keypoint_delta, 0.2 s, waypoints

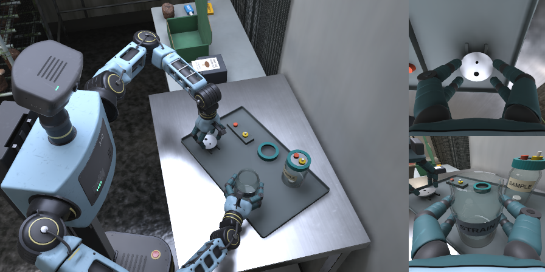R 127 1054 637, 36 17 92, 93 1 -37, 72, tips 19 -44 131, 19 44 131, -19 44 131, -19 -44 131. L 1 1076 853, 0 100 1, -80 0 -60, 51, tips 19 34 131, 19 -33 131, -19 -34 131, -19 34 131. Base. Camera 1118, -1 78 63, 100 1 0

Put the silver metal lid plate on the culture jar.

R500501500514499494487499505t500512500i500481499m500480499r500519499 L500511501497500497504499502t500500500i500500500m500500500r500500500 B500500500
